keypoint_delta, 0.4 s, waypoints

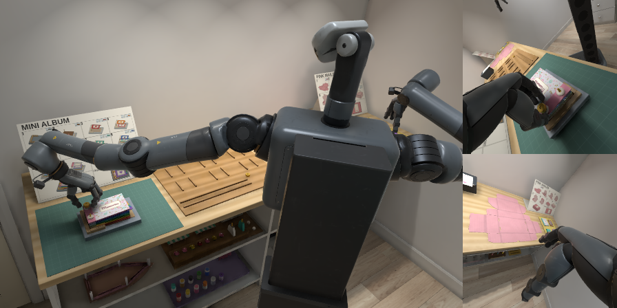R 653 509 1124, 0 100 0, 21 0 98, 96, tips 17 -13 122, 29 106 123, 6 107 125, -18 107 121. L -447 764 862, 0 100 1, -95 1 -31, 28, tips 17 -24 123, 25 -68 124, 6 -69 124, -13 -40 66. Base. Camera 847, 4 52 85, 100 -7 0

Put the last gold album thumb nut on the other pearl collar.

R500500500500501501500501501 L523478517495501498505501501t500503500i500497500m500498500r500500500 B500500499
